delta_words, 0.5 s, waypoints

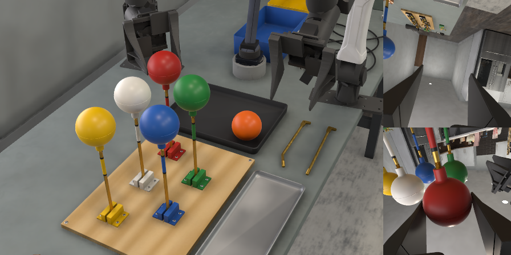R -90 589 1009, 36 -1 -93, 93 0 36, 75. L 166 572 837, -46 40 -79, 87 1 -50, 75. Camera 842, -3 60 80, 100 4 0

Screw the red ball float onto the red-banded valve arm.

R right 9 down 2 near 26 L left 1 down 1 tipaway 1 cw 1 close 1
